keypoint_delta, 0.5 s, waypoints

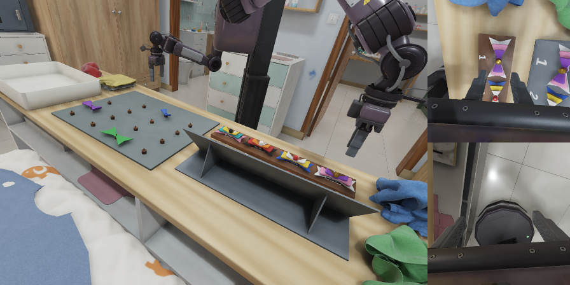R -296 352 1231, 0 100 0, 23 0 97, 110. L 384 244 432, 1 100 -1, -56 0 -83, 39. Base. Camera 1157, 6 53 85, 99 -12 0

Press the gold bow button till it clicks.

R500500500 L499472499461500443541499560 B500500500
